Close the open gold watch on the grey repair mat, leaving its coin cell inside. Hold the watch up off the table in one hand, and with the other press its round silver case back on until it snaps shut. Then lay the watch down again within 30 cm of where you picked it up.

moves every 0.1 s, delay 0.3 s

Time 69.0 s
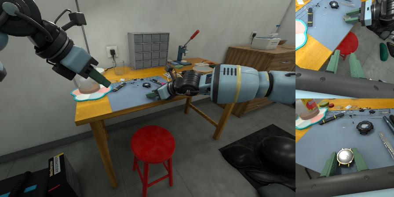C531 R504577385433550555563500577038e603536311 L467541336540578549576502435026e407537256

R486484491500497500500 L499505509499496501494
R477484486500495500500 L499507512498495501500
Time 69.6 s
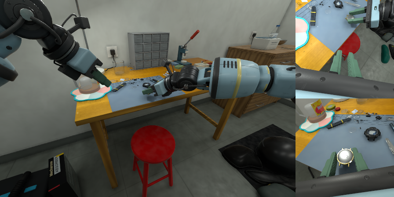C531 R496569380430550551559500581038e599531312 L467543342535580549581501441010e411536258

R465490478500491500500e479496506 L499508516498493501491
R467491478500491500500 L500506513498494501500
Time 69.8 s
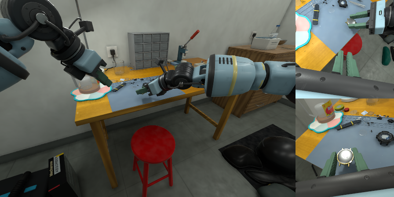C531 R489567375426550546553500585038e595530313 L467545346532581549584500446009e415535260

R470493480500492500500 L499506511498495501500
R477493485500494500500 L499503507499496501500
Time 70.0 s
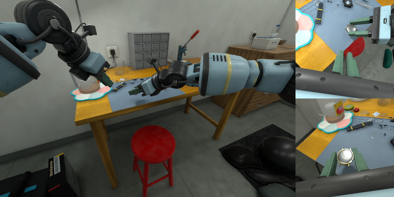C531 R481565370423550541547500588038e590530315 L466548349528582550587500451002e418535262

R485496491500496500500 L499502504
R493498496
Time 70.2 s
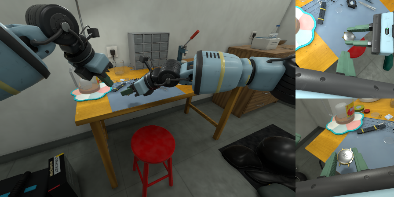C532 R474563365421550535541500591038e586528316 L466549352525583549589500455000e421534263

L500501501
hold
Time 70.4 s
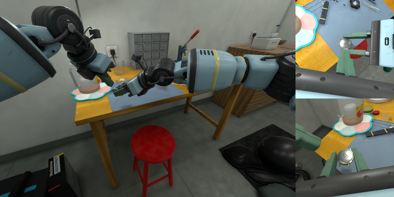C531 R469562362420550532537500593038e584528316 L466550353523584549590500457000e422534263

hold
L502503504
